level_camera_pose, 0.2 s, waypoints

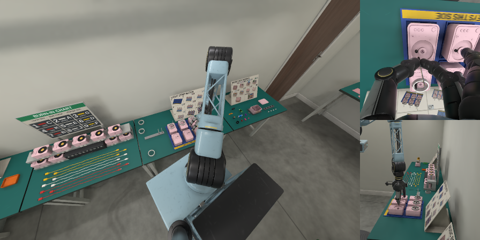R 203 1012 700, -10 99 -3, -93 -11 -36, 0, tips 0 -11 175, 30 94 176, 0 8 177, -30 94 177. Camera 1934, 0 80 60, 100 0 0
R551753425490599497407489464000t500500500i500500500m500500500r500500500

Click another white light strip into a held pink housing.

R552754425490599496408489463000t500508496m500487493
